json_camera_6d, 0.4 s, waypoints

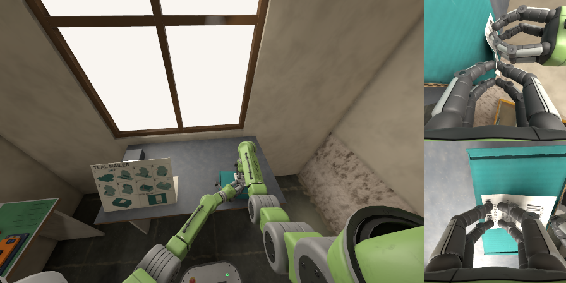R 185 217 919, 0 70 71, -2 71 -70, 6, tips 19 -11 146, 18 11 147, -18 12 146, -18 -10 146. L 167 266 841, 73 -13 67, 30 -82 -49, 0, tips 18 7 146, 18 -7 146, -18 -6 147, -18 8 146. Base. Camera 891, 0 -71 -70
{"right": {"position": [0.185, 0.217, 0.919], "rotation": [1.000, 0.011, -0.017, -0.020, 0.710, -0.704], "gripper": 0.006, "thumb": [0.019, -0.011, 0.146], "index": [0.018, 0.011, 0.147], "middle": [-0.018, 0.012, 0.146], "ring": [-0.018, -0.010, 0.146]}, "left": {"position": [0.167, 0.266, 0.841], "rotation": [-0.610, -0.559, 0.562, 0.297, -0.819, -0.491], "gripper": 0.000, "thumb": [0.018, 0.007, 0.146], "index": [0.018, -0.007, 0.146], "middle": [-0.018, -0.006, 0.147], "ring": [-0.018, 0.008, 0.146]}, "base": [0.000, 0.000, 0.000]}

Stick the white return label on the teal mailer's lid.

{"right": {"position": [0.184, 0.223, 0.922], "rotation": [1.000, 0.014, -0.015, -0.020, 0.705, -0.709], "gripper": 0.009, "thumb": [0.019, -0.013, 0.147], "index": [0.018, 0.012, 0.146], "middle": [-0.018, 0.012, 0.147], "ring": [-0.018, -0.014, 0.148]}, "left": {"position": [0.167, 0.266, 0.842], "rotation": [-0.610, -0.559, 0.561, 0.297, -0.818, -0.492], "gripper": 0.013, "thumb": [0.018, 0.014, 0.147], "index": [0.018, -0.017, 0.147], "middle": [-0.018, -0.016, 0.147], "ring": [-0.018, 0.015, 0.147]}, "base": [0.000, 0.000, 0.000]}
